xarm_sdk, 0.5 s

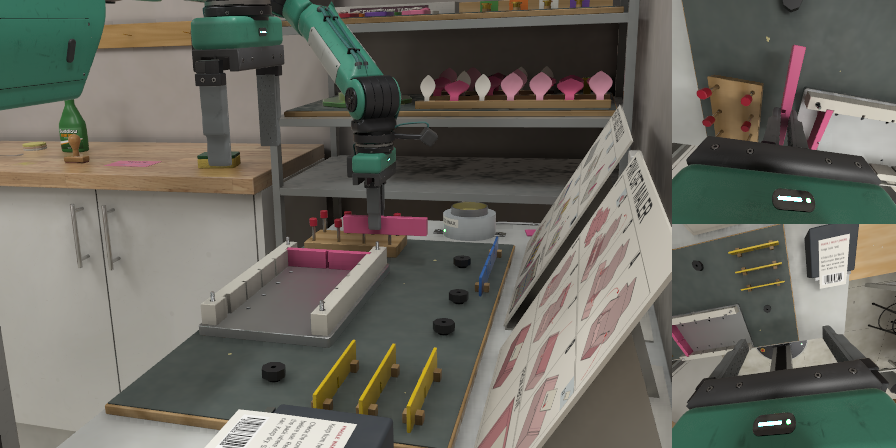R 485 -123 1125, 0 0 -100, 0 -100 0, 110. L 476 393 912, 0 0 -100, -1 -100 0, 11. Base. Camera 800 -799 1231, -31 92 -25, 95 31 -4
right.set_servo_cartesian([484.8, -122.6, 1124.7, 179.9, 0.1, 0.0])
right.set_gripper_position(850)
left.set_servo_cartesian([476.3, 393.3, 911.6, 180.0, -0.1, -0.4])
left.set_gripper_position(84)
base.move(0.0, 0.0, 0.0)

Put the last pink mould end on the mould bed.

right.set_servo_cartesian([485.2, -123.2, 1124.3, 180.0, 0.1, 0.0])
left.set_servo_cartesian([445.4, 275.0, 928.7, 180.0, 0.2, -0.4])
left.set_gripper_position(0)
base.move(0.0, 0.1, 0.0)
